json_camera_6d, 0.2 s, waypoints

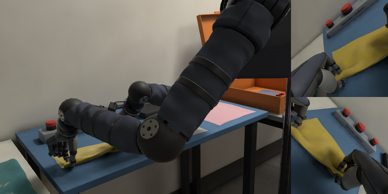R -88 168 1022, 8 97 23, -73 -10 68, 0, tips 16 37 122, 17 57 122, 6 44 73, -10 41 64, -21 39 58. L -239 206 916, 5 96 26, 64 17 -75, 3, tips 16 -33 123, 16 -59 124, 6 -43 73, -10 -40 65, -21 -39 59. Base. Camera 441, -6 -96 -26
{"right": {"position": [-0.088, 0.168, 1.022], "rotation": [-0.683, 0.221, -0.696, -0.726, -0.096, 0.681], "gripper": 0.000, "thumb": [0.016, 0.037, 0.122], "index": [0.017, 0.057, 0.122], "middle": [0.006, 0.044, 0.073], "ring": [-0.010, 0.041, 0.064], "little": [-0.021, 0.039, 0.058]}, "left": {"position": [-0.239, 0.206, 0.916], "rotation": [0.766, -0.208, 0.608, 0.640, 0.171, -0.749], "gripper": 0.003, "thumb": [0.016, -0.033, 0.123], "index": [0.016, -0.059, 0.124], "middle": [0.006, -0.043, 0.073], "ring": [-0.010, -0.040, 0.065], "little": [-0.021, -0.039, 0.059]}, "base": [0.000, 0.000, 0.000]}

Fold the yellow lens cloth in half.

{"right": {"position": [-0.090, 0.167, 1.023], "rotation": [-0.683, 0.219, -0.697, -0.726, -0.096, 0.681], "gripper": 0.000, "thumb": [0.016, 0.040, 0.122], "index": [0.017, 0.055, 0.122], "middle": [0.007, 0.044, 0.074], "ring": [-0.010, 0.041, 0.065], "little": [-0.021, 0.039, 0.059]}, "left": {"position": [-0.240, 0.206, 0.917], "rotation": [0.767, -0.207, 0.608, 0.640, 0.168, -0.750], "gripper": 0.000, "thumb": [0.016, -0.040, 0.121], "index": [0.017, -0.053, 0.122], "middle": [0.006, -0.043, 0.074], "ring": [-0.010, -0.041, 0.065], "little": [-0.020, -0.039, 0.060]}, "base": [0.000, 0.000, 0.000]}
